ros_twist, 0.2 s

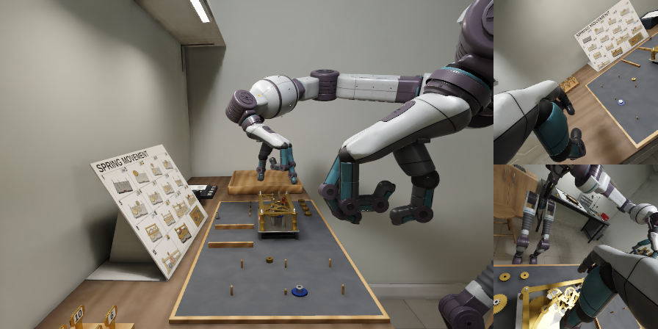R 728 -56 167, -2 5 -100, -77 64 5, 71, tips 21 -4 154, 21 121 155, 9 55 93. L 637 473 210, 0 0 -100, -100 9 0, 19, tips 24 -31 133, 25 -86 135, 8 -54 93. Base. Camera 793 851 357, 3 -99 -16, -100 -2 -3

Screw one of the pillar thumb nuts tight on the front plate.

right_twist: {linear: {x: -0.019, y: -0.030, z: 0.039}, angular: {x: 0.00, y: -0.04, z: 0.58}}
right_gripper: {position: 0.058}
right_thumb: {thumb_x: 0.001, thumb_y: 0.029, thumb_z: 0.000}
right_index: {index_x: -0.001, index_y: -0.029, index_z: 0.000}
right_middle: {middle_x: 0.000, middle_y: 0.000, middle_z: 0.000}
left_twist: {linear: {x: 0.000, y: 0.000, z: 0.000}, angular: {x: 0.00, y: 0.00, z: 0.00}}
left_gripper: {position: 0.019}
left_thumb: {thumb_x: 0.000, thumb_y: 0.000, thumb_z: 0.000}
left_index: {index_x: 0.000, index_y: 0.000, index_z: 0.000}
left_middle: {middle_x: 0.000, middle_y: 0.000, middle_z: 0.000}
cmd_vel: {linear: {x: 0.000, y: 0.000}, angular: {z: 0.00}}
